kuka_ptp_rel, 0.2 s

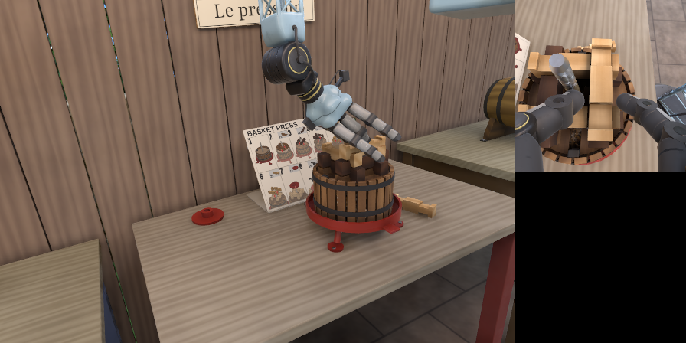R joints 14 58 7 129 102 -46 102, 393 -216 288, -35 -58 -74, -86 52 0, 37, tips 0 -31 175, 30 119 162, 0 29 178, -30 118 162. Torso joints 807. Camera 120 602 525, 55 -76 -34, -83 -55 -9

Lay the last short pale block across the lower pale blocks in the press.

PTP_REL {A1 0.39, A2 -3.83, A3 1.03, A4 1.09, A5 2.05, A6 -0.98, A7 -3.61}
GRIP(43.7)
SET_thumb({thumb_x 0.0, thumb_y -2.4, thumb_z -0.1})
SET_index({index_x 0.0, index_y 1.9, index_z -2.1})
SET_middle({middle_x 0.0, middle_y 2.1, middle_z 0.1})
SET_ring({ring_x 0.0, ring_y 1.2, ring_z -0.9})
